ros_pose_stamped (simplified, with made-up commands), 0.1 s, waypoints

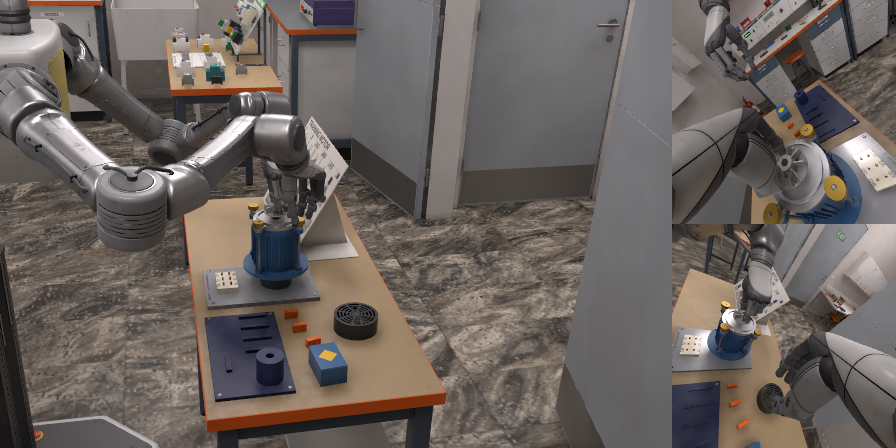R 593 -247 307, 0 0 -100, 62 79 0, 28, tips 15 29 134, 26 73 135, 7 73 135, -11 43 71. L 581 3 220, 0 -2 -100, -11 99 -2, 11, tips 15 -30 134, 17 -68 135, 7 -48 68, -11 -47 60. Base. Camera 335 -1644 963, 21 88 -43, 98 -22 4
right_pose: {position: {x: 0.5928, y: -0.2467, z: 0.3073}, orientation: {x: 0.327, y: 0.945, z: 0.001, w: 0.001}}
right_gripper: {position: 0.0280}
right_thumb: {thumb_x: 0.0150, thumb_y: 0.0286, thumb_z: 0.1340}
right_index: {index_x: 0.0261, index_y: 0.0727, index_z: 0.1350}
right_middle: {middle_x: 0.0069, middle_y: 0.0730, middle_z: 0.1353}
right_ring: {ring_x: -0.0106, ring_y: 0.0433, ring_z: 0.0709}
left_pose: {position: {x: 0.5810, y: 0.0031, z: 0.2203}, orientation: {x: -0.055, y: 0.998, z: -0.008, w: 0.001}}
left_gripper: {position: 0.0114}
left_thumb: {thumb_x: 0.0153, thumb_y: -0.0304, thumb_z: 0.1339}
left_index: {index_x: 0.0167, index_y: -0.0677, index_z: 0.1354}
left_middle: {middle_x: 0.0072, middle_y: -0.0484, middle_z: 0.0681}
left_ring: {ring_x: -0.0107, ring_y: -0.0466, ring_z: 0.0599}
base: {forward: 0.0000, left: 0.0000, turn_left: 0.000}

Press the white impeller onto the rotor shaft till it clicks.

right_pose: {position: {x: 0.5927, y: -0.2459, z: 0.3075}, orientation: {x: 0.327, y: 0.945, z: 0.001, w: 0.001}}
right_gripper: {position: 0.0283}
right_thumb: {thumb_x: 0.0152, thumb_y: 0.0280, thumb_z: 0.1347}
right_middle: {middle_x: 0.0071, middle_y: 0.0734, middle_z: 0.1355}
right_ring: {ring_x: -0.0107, ring_y: 0.0440, ring_z: 0.0706}
left_pose: {position: {x: 0.5805, y: 0.0031, z: 0.2153}, orientation: {x: -0.055, y: 0.998, z: 0.001, w: 0.001}}
left_gripper: {position: 0.0000}
left_thumb: {thumb_x: 0.0162, thumb_y: -0.0421, thumb_z: 0.1310}
left_index: {index_x: 0.0184, index_y: -0.0559, index_z: 0.1321}
left_ring: {ring_x: -0.0106, ring_y: -0.0457, ring_z: 0.0607}
base: {forward: -0.0002, left: -0.0002, turn_left: 0.000}
